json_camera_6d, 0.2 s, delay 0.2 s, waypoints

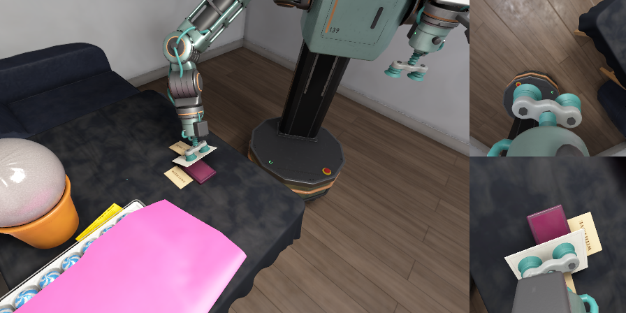R -103 -3 694, 10 94 32, -72 29 -63, 0. L 357 -171 536, -9 68 73, -99 -16 3, 40. Camera 544, 9 -68 -73
{"right": {"position": [-0.103, -0.003, 0.694], "rotation": [0.691, 0.165, -0.703, -0.716, 0.292, -0.635], "gripper": 0.000}, "left": {"position": [0.357, -0.171, 0.536], "rotation": [-0.133, 0.716, -0.686, -0.987, -0.159, 0.025], "gripper": 0.040}}

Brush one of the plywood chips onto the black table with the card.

{"right": {"position": [-0.129, -0.019, 0.717], "rotation": [0.691, 0.165, -0.704, -0.716, 0.291, -0.635], "gripper": 0.000}, "left": {"position": [0.358, -0.171, 0.536], "rotation": [-0.133, 0.716, -0.686, -0.987, -0.159, 0.025], "gripper": 0.040}}
